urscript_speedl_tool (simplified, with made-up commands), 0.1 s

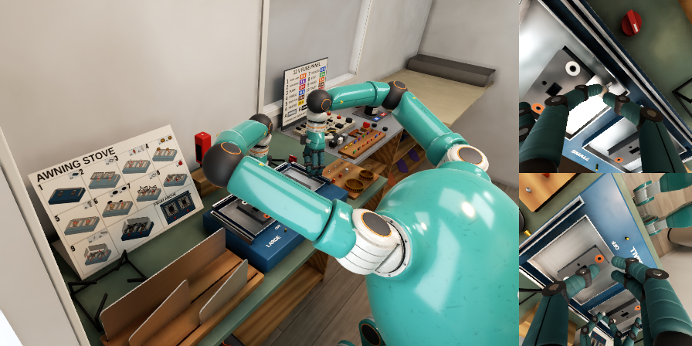R 199 600 930, 3 100 -9, 29 -9 -95, 16, tips 0 -17 146, 12 16 146, -12 15 147. L 22 660 892, 0 100 0, -2 0 100, 46, tips 0 5 141, 12 -12 145, -12 -105 127. Base. Camera 752, 3 55 83, 100 -5 0

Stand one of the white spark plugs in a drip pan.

right: speedl(in_tool([0.000, 0.000, 0.000, 0.00, 0.00, 0.00]), a=5)
right: rq_move(222)
right: set_thumb([0.000, 0.000, 0.000])
right: set_index([0.000, 0.000, 0.000])
right: set_middle([0.000, 0.000, 0.000])
left: speedl(in_tool([0.005, -0.006, -0.048, 0.00, 0.00, 0.00]), a=5)
left: rq_move(192)
left: set_thumb([0.000, 0.000, 0.000])
left: set_index([0.000, 0.000, 0.000])
left: set_middle([0.000, 0.000, 0.000])
set_base([0.000, 0.000, 0.00])
